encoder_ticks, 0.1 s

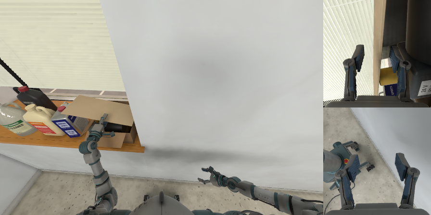R joints 30 88 -85 123 -86 5 -47, 289 -293 937, 39 58 -72, 82 -57 0, 67. L joints 16 10 26 123 -144 60 58, 556 390 1257, 100 -5 -7, -6 22 -97, 48. Torso joints 531. Base. Head 0 44. Camera 66 -2 1839, 72 0 -70, 0 -100 0
2384,3047,1080,3445,1074,2100,1509,67,2229,2161,2345,3447,405,2734,2704,48,531,0,0,2048,2049,2550

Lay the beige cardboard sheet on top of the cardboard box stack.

2384,3047,1080,3445,1073,2100,1509,67,2228,2162,2346,3448,407,2735,2703,8,531,0,0,2048,2049,2550
